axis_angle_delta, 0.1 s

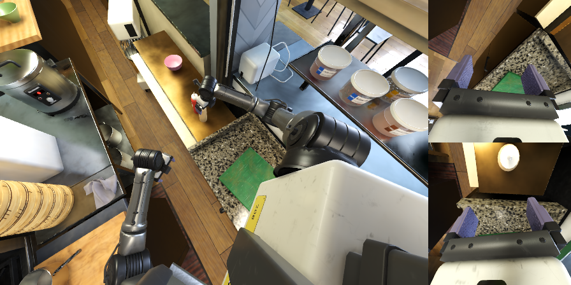R 451 -460 1128, 18 -7 -98, -29 -96 1, 94. L 447 -57 1144, 0 0 -100, 0 -100 0, 94. Base. Camera 186 -50 1803, 17 -32 -93, -89 -46 0

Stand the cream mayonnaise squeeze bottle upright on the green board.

right position: 1.2 -3.6 -3.1; rotation: -0.20 -0.61 -0.77 7.8
left position: 0.0 0.0 0.0; rotation: -0.80 0.60 -0.03 0.1
base: 0.0 0.0 0.0
